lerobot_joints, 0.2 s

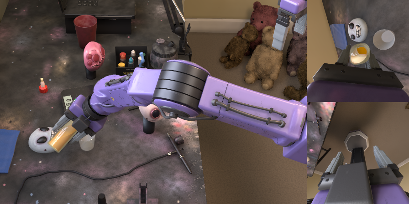R joints 135 37 73 122 96 99 -134, 350 -79 323, 0 0 -100, 0 -100 0, 94. L joints 112 35 26 78 59 43 -12, 673 419 86, 52 37 -77, -70 -32 -63, 44. Torso joints 723. Camera -109 934 1027, 50 -55 -67, -72 -69 3
{"right_j1.pos": 135.2, "right_j2.pos": 37.4, "right_j3.pos": 72.8, "right_j4.pos": 122.3, "right_j5.pos": 95.7, "right_j6.pos": 99.3, "right_j7.pos": -133.6, "right_grip.pos": 100, "left_j1.pos": 112.0, "left_j2.pos": 34.5, "left_j3.pos": 25.7, "left_j4.pos": 77.9, "left_j5.pos": 58.6, "left_j6.pos": 43.3, "left_j7.pos": -12.0, "left_grip.pos": 47, "t1.pos": 722.7}

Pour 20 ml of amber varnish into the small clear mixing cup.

{"right_j1.pos": 135.2, "right_j2.pos": 37.5, "right_j3.pos": 72.8, "right_j4.pos": 122.4, "right_j5.pos": 95.7, "right_j6.pos": 99.3, "right_j7.pos": -133.6, "right_grip.pos": 100, "left_j1.pos": 109.6, "left_j2.pos": 34.5, "left_j3.pos": 25.2, "left_j4.pos": 76.9, "left_j5.pos": 55.8, "left_j6.pos": 42.1, "left_j7.pos": -9.2, "left_grip.pos": 37, "t1.pos": 722.8}
